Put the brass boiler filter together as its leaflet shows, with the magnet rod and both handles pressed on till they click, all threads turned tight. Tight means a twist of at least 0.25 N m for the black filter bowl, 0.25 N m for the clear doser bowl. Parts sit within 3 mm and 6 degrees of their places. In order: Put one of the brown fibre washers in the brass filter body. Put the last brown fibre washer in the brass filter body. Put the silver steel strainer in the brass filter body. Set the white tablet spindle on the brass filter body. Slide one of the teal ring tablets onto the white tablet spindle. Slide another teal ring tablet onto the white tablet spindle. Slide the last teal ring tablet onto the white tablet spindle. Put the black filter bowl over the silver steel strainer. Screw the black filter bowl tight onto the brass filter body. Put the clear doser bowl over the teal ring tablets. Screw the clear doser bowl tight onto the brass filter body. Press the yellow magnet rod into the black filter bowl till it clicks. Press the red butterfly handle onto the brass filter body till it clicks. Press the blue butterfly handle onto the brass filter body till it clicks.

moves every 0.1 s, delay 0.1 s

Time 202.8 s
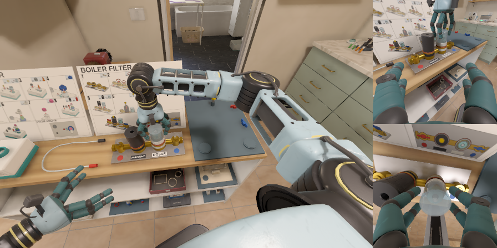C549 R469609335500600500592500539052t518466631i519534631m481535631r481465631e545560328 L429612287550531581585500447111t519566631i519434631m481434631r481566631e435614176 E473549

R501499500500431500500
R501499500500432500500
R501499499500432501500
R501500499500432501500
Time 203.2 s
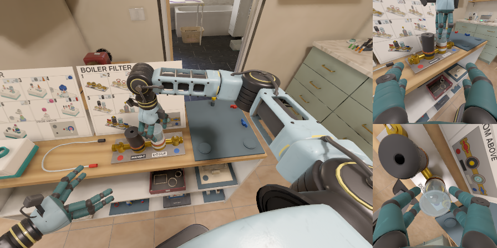C549 R469609335500600500523500597052t518466631i519534631m481535631r481465631e545559328 L429612287550531581585500447111t519566631i519434631m481434631r481566631e435614176 E473549

R501500499500431500500
R501500499500431500500
R500499499500431500500
R500499500500432500500
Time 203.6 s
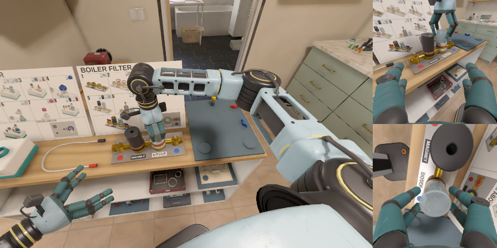C549 R469609335500600500444500583052t518466631i519534631m481535631r481465631e546558328 L429612287550531581585500447111t519566631i519434631m481434631r481566631e435614176 E473549

R501499500500436500500
R501500499500455500500
R501500499500476500500
hold
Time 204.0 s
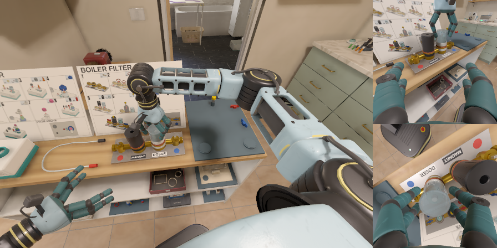C549 R469609335500600500405500532052t518466631i519534631m481535631r481465631e546558329 L429612287550531581585500447111t519566631i519434631m481434631r481566631e435614176 E473549

hold
hold
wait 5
Rt500505500i500495500m500495500r500505500
hold
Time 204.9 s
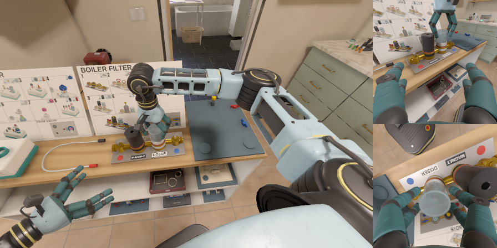C549 R469609335500600500403500525052t518466631i519534631m481535631r481465631e546558329 L429612287550531581585500447111t519566631i519434631m481434631r481566631e435614176 E473549

Rt500505500i500495500m500495500r500505500
Rt500504500i500496500m500495500r500505500
Rt500505499i500493499m500493499r500507499
Rt500511497i500484496m500484496r500516496
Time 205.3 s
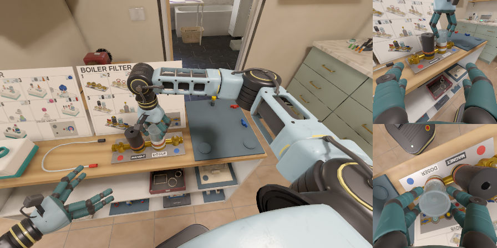C549 R469609335500600500403500525041t518471632i519529631m481530631r481471631e546558329 L429612287550531581585500447111t519566631i519434631m481434631r481566631e435614176 E473549

R501499500t500516495i500476492m500476492r500524492
Rt500513496i500480494m500481494r500520494
R501499500500512500500t500510498i500484496m500485496r500516496
R501499500500535500500t500508498i500487496m500487496r500513496
R501499499500555500500t500507498i500488497m500489497r500511497
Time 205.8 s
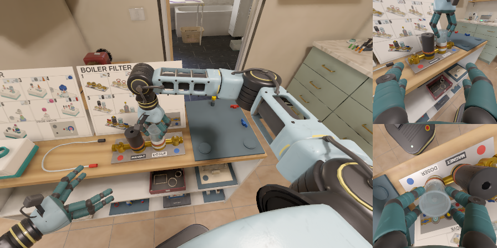C549 R470609335500600500405500533036t519474631i519526631m481527631r481473631e546558329 L429612287550531581585500447111t519566631i519434631m481434631r481566631e435614176 E473549

R501499499500565500500i500490497m500490497r500510497
R501499499500568500500i500489497
R501499499500568500500t500508498i500487496m500487497r500513497e500498500
R501499499500569500500t500510498i500484496m500484496r500516496
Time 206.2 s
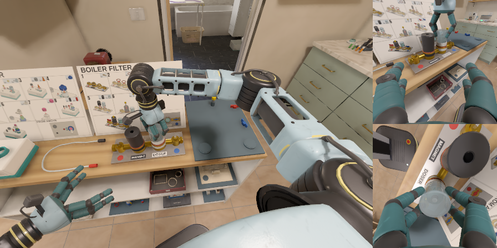C549 R470609335500600500445500584037t519474630i519527631m481527631r481473631e546559328 L429612287550531581585500447111t519566631i519434631m481434631r481566631e435614176 E473549

R502499499501569500500t500511497i500482495m500482495r500517495
R502499499501569500500m500483495
R502499499500568500500t500510498i500484496m500484496r500516496
R502499499500568500500
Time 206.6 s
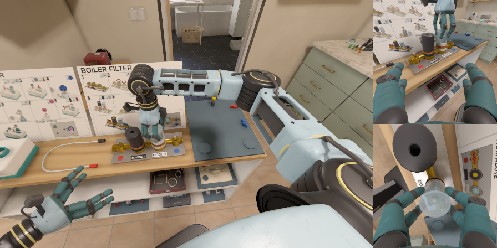C549 R470610335500600500525500597036t519474630i519526631m481527631r481473631e546559328 L429613287550531581585500447111t519566631i519434631m481434631r481566631e436614176 E473549

R502499499500569500500t499509498i500485496m500485496r500515496
R501499499500569500500
R501499499500569500500t499508498i500486496m500487497r500513497
R501499499500568500500i500487497
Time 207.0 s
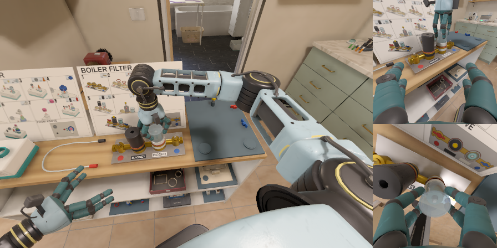C549 R470610335500600500588500547036t519474631i519526631m481527631r481473631e546560328 L429613286550531581585500447111t519566631i519434631m481434631r481566631e436614176 E473549

R501499499500568500500
R501499499500569500500
R501499499500569500500t500509498i501486496r501514496
R501499499500569500500
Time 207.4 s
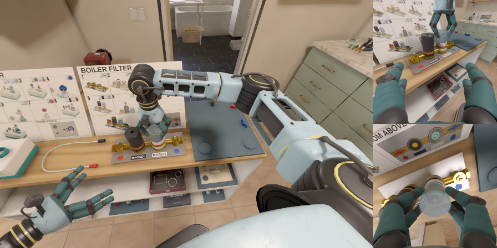C549 R470610335500600500590500457037t518474631i519526631m481527631r481473631e546561328 L429613287550531581585500447111t519566631i519434631m481434631r481566631e435614176 E473549

R501499499500568500500
R501499499500568500500
R501499499500569500500
R501499499500569500500
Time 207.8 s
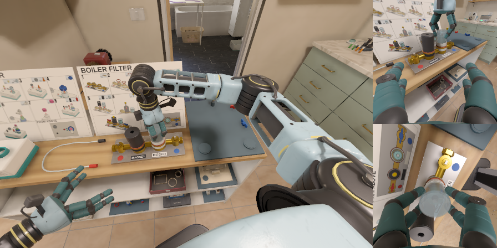C549 R470610335500600500530500405036t519474631i519526631m481527631r481473631e546563328 L429613287550531581585500447111t519566631i519434631m481434631r481566631e435614176 E473549

R501499499500569500500
R501499499500569500500
R501499499500569500500
R501499499500568500500
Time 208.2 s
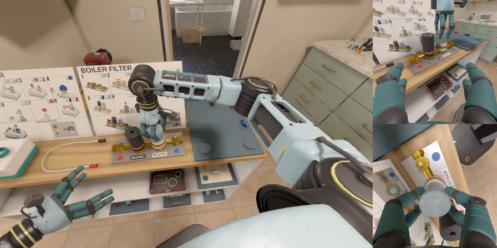C549 R470610335500600500449500414036t519474631i519526631m481527631r481473631e546564328 L429613287550531581585500447111t519566631i519434631m481434631r481566631e435614176 E473549

R501499499500568500500
R501499499499556500500
R501499499499535500500i501487497m501487497r501513497
hold
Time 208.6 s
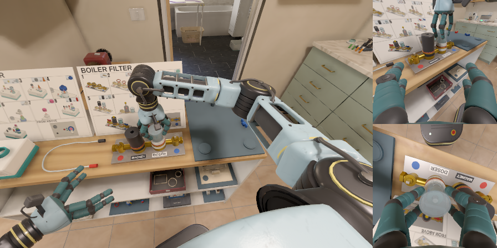C549 R470610335500600500406500466036t519474631i519526631m481527631r481473631e545566327 L429613287550531581585500447111t519566631i519434631m481434631r481566631e435614176 E473549

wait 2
Rt500507499i501487497m501487497r501512497
Rt500504500i500493499m500493499r500506499
R501498499t500500499i500500499m500501500r500501500
Rt500498500i500502500m500502500r500498500
